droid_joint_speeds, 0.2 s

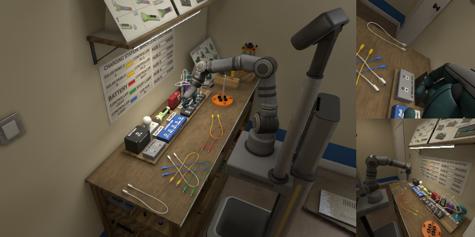R joints 61 14 55 103 28 62 -83, 453 23 256, -4 3 -100, 45 89 0, 12, tips 14 22 90, 14 57 92, 5 37 62. Torso joints 572. Base. Camera -1 1032 1002, 37 -71 -60, -89 -46 0

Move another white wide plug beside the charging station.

[0.00, 0.00, 0.00, 0.00, 0.00, 0.00, 0.00, 0.85, 0.000, 0.000, 0.000, 0.000, 0.000, 0.000, 0.000, 0.000, 0.000, 0.000, -0.003, 0.310, 0.01]
